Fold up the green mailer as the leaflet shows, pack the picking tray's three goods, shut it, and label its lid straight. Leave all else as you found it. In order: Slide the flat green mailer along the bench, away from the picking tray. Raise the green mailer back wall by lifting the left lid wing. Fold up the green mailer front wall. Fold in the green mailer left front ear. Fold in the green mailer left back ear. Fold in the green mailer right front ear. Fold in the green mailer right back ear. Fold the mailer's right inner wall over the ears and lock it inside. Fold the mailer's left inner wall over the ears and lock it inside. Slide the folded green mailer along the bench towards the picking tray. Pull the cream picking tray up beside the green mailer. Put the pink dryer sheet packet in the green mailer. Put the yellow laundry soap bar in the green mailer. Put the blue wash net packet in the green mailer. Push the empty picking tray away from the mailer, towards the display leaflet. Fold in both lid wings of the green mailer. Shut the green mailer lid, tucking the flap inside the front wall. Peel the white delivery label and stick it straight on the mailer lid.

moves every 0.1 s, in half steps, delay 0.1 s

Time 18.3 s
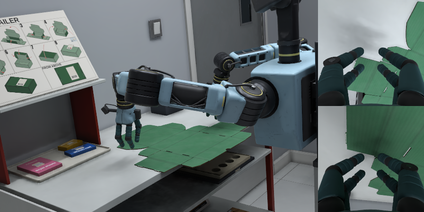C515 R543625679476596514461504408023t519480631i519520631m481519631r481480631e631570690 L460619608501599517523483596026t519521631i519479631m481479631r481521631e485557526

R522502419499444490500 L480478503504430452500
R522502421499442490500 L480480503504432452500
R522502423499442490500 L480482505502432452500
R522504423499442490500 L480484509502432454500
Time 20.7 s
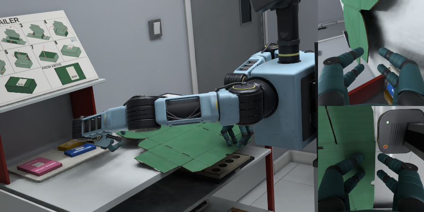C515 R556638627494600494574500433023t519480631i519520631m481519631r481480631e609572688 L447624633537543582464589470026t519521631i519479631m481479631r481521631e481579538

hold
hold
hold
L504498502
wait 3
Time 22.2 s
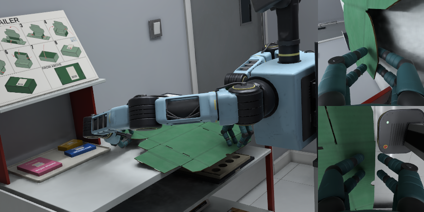C515 R556638627494600494574500433023t519480631i519520631m481519631r481480631e609572688 L455626644538543582465589470010t519514631i519488631m481486631r481515631e482580544

Lt500496500i500505500m500504500r500496500
Lt500496500i500505500m500504500
Lt500496500i500505500m500504500r500496500
R500494502t500493500i500505500m500506500r500495500 Lt500501500i500500499m500504500r500496500
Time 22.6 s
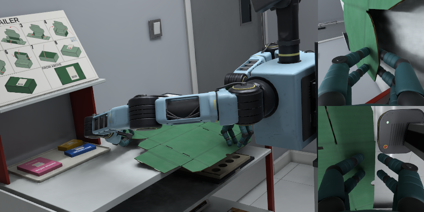C515 R556638627494600494574500433023t519480631i519520631m481519631r481480631e609572688 L455626644538543582465589470003t519510631i519491632m481490631r481511631e482580544

R503464514t500479500i500517500m500518500r500483500 Lt500501500i500500499m500504500r500501500
R504432532t500477499 Lt500498500i500504499m500501500r500499500
R503432568t500487499m500512500e565472509 Lt500488495i500518492m500515493r500484493
R501454600502500498500t500498500 Lt500478488i500531481m500527482r500470482
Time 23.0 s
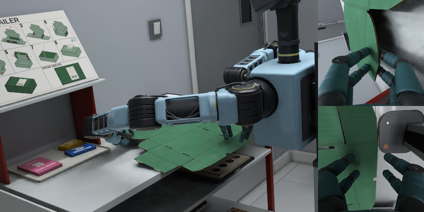C515 R556631631494600494574500433056t519461631i519533632m481534631r481467632e612570689 L455626644538543582466589470002t519511632i519492631m481492631r481511631e482580544

R499476628t500503500 Lt500474483i500537471m500535473r500464473
R499488642t500503500 L502498500t500475485i500536472m500533475
R497492646502500498500 Lt500476485r500466475
R499494646504500498500
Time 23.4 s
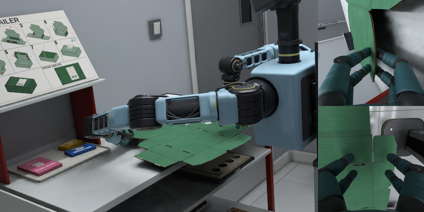C515 R555627656495600494574500433058t519462631i519536631m481537631r481464631e629570690 L455626644538543582466589470000t519507630i519495630m481495630r481508630e482580544

R499502634 L502498498500500502500
R500514614506500498500 L504498498504500504500
R500536576 L506500496508500510500
R502554538 L506500494513500513500
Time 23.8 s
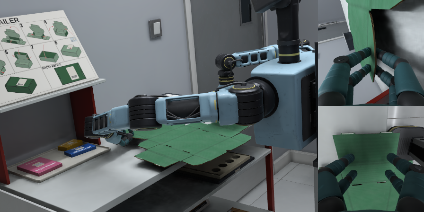C515 R555628675496600495575499433058t519463631i519536631m481537631r481464631e633571690 L455626644538542582465589471000t519507630i519495630m481495630r481508630e482580543

R503558512e498514502 L506502492517500515500
R502548502e492506500 L507496490521500517500
R502528498e492504500 L517472483533502526500
R502522498e494508500 L529446475548506536500
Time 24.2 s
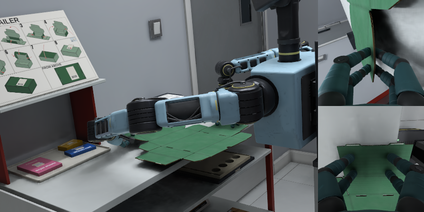C515 R555635679497600497575500433058t518463631i519537631m481537631r481464631e633573690 L456625643534537587456588480000t519507630i519495630m481495630r481508630e482581539

Re496508500 L538430468560510545500
L546432462565512549500
Rt501500501 L552438457567514551500t500478487i500536472
L556444453567516551500
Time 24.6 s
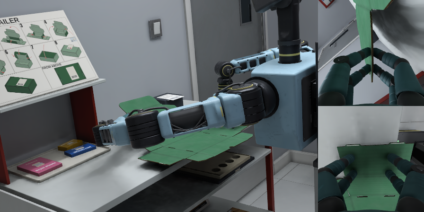C515 R555635678497600498575501434058t518463630i519537630m481537631r481464631e632573690 L463613636533511594431571516000t519507629i519495630m481495630r481507630e483587521

R502520502496502502500i500500502 L558454451567520553500
L559460449565522553500
Rt501499502i500499502 L563470449563526553500e511524479
L565478449561528553500i500537471r500467476e507518490
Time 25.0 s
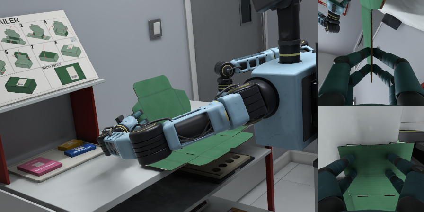C515 R555635678497600498575500434058t518464631i519538631m481537631r481464631e632573690 L473605627544488589417534545000t519507629i519494631m481495630r481507630e486592513

L565488447559530555500
Rt501498501 L563496449553528555500
L544500466538520540500
Ri500498501 L525500485
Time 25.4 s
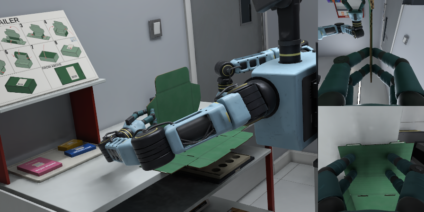C515 R555635678497600498575501434058t518464632i519538631m481537631r481464631e632573690 L484603617562479576421491561000t519506629i519494631m481495630r481507629e487594512

L508502498506506506500
Rt501497500i500498501
L502502504
L508502500502500502500
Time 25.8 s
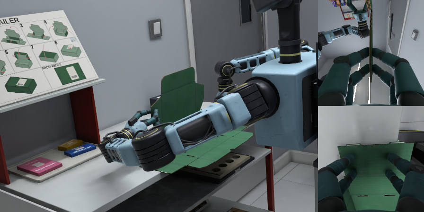C515 R555635678497600498575501434058t519464631i519538631m481537631r481464631e632573690 L485603616564479574423487563000t519506629i519494631m481495630r481507629e487595512

Ri500498501 L531508478515490515500
L558514453529480529500i500537469
Ri500497501 L573524438538482542500
L575532436541490550500
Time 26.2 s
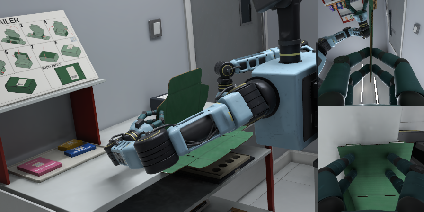C515 R555635678497600498575500434058t519463631i519537631m481537631r481464631e632573690 L491604611561477576421472555000t518507629i519494631m481494630r481507629e489594506

L567540445539506560500
L560546451537518566500
L552550457531524566500
L544552464525522563500t500479488r500468478
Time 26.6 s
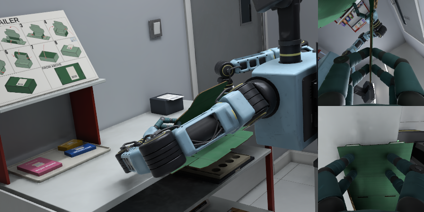C515 R555635678497600497575500434058t519463631i519537631m481537631r481464631e632573690 L503611602570483569440434545000t519507629i519494631m481494630r481506629e492593498

L535548472517518553500
L523536481510512540500
L508514494499508514500i500537469m500534474r500469478
L492492506488504491500e494494506
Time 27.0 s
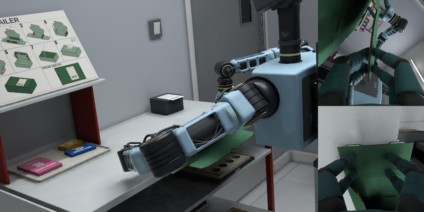C515 R555635678497600497575500434058t519463631i519537631m481537631r481464631e632573690 L508618597579499561466415541000t518508630i519495630m481493631r481506629e493593497

L473466519472500465500e489494517
L456448534459498446500
L442440547451498436500
Rt500499501 L433444553447498433500
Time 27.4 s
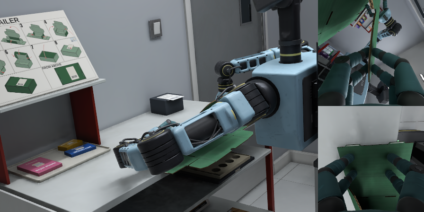C515 R555635678497600497575500434058t519462631i519537631m481537631r481464631e632573690 L502610602577490563447437556000t518507629i519495631m481493631r481506629e490593502

Ri500497502 L427456560447498433500m500535473r500470479
Rt500499500 L423466564447498433500
L423478564447498435500
R502522502t500499500 L423490564447498437500
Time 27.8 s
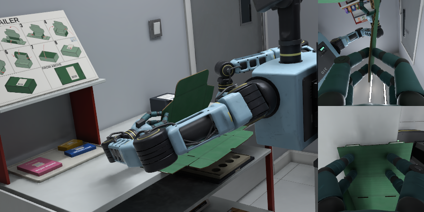C515 R555635678498600497575500434058t519462631i519537631m481537631r481464631e631573690 L489603612571481567430482569000t518507629i519495631m481493631r481506629e487595511

L427500560449494441500
L435506555453492444500t500483492i500530478m500528481r500477486
R504522500498498504500 L456508538466492462500t500494498i500511494m500510495r500492496
R504522500498496504500t500500501i500498501 L475506523479492477500t500501500i500499500m500499500r500501500
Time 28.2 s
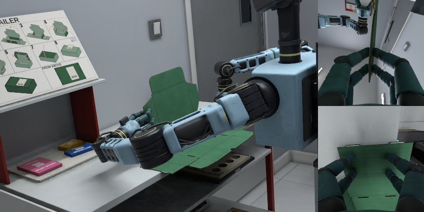C515 R555635678498600497575500434058t519462631i519537631m481537631r481464631e631573690 L478603621562477575429525566000t518508630i519494631m481493631r481506629e485596519

L489504511488494491500t500503500i500497500m500497500r500503500
R504522500498494504500 L492502504492494494500t500505500i500496500m500495500r500505500
R504522500496494504500 L488504495494494494500t500515500i500484499m500485499r500515500
R504520500496492502500t499500500 L479508481494494494500t500513501m500487500r500514501e501490484
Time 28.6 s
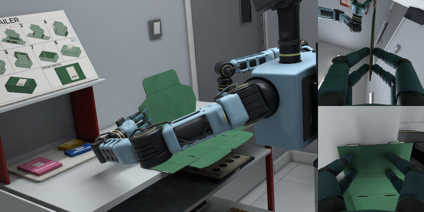C515 R555635678498600498576500435058t519462631i519537631m481537631r481464631e632573690 L476604622559479578429532563005t518512630i519491631m481489631r481511630e485596519

R504508500 L466512460492494494500t500508501i500489500r500510501
R504494500 L459512444490494501500
R504476500498496504500t499501500i500498500 L469504436485500523500m500499500
R504456498498500504500 L485490435478506547500
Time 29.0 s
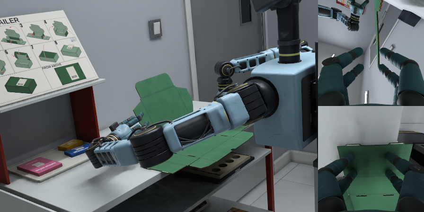C515 R555634678498600496578499437057t518462631i519536632m481537631r481464631e632573690 L469607613556484581426535558029t518523631i519478631m481478631r481522631e486593513

R508440496502514500500i500501499 L501478436473512565500
R514434493504532498500 L509472439472514574500
R518430493506548494500 L513472445470516578500
R518430493504556494500 L514474451472514574500
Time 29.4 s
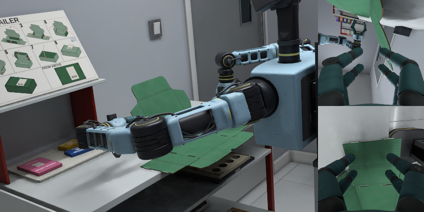C515 R556624678497600498570501429057t518463631i519536631m481537631r481464631e634571690 L469604604561517578421516559029t518522631i519478631m481478631r481522631e487585506

R514450495504542494500 L508482466481510551500
R508474496 L505490482489506527500
L502498496496502508500
hold
